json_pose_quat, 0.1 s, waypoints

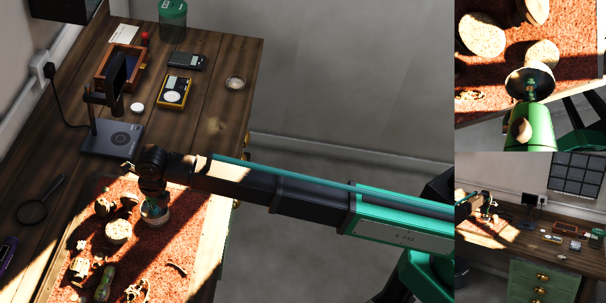R 615 -560 960, 0 0 -100, -87 -49 0, 0. Camera 1023 194 2114, -44 -52 -73, -81 58 7
{"arm": {"position": [0.615, -0.560, 0.960], "rotation": [0.000, 0.864, -0.504, -0.001], "gripper": 0.000}}

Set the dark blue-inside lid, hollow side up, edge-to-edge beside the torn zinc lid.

{"arm": {"position": [0.614, -0.562, 0.959], "rotation": [0.001, 0.864, -0.503, -0.001]}}
